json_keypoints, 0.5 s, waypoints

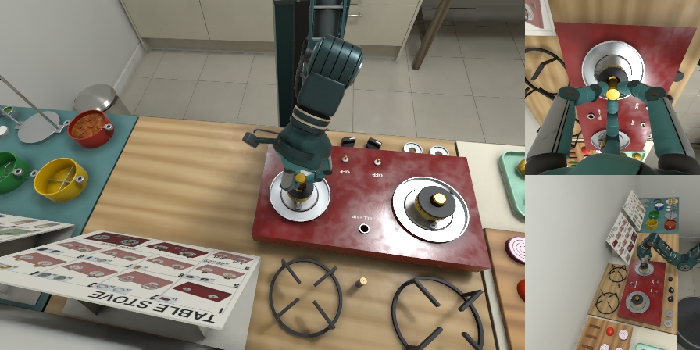R 511 -117 147, 1 -1 -100, -75 66 -1, 19, tips 0 -16 152, 15 9 152, -17 10 152. Base. Camera 789 -173 654, -50 -4 -87, 7 99 -8
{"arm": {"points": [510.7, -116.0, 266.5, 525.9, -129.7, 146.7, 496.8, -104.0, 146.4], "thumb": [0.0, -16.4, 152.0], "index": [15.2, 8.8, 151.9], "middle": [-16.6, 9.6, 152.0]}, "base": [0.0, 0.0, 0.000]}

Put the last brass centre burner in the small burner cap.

{"arm": {"points": [511.3, -116.1, 253.9, 521.1, -125.1, 134.1, 502.7, -108.9, 133.8], "thumb": [0.0, -4.2, 146.5], "index": [0.5, 0.0, 144.2], "middle": [-1.2, 0.7, 143.6]}}
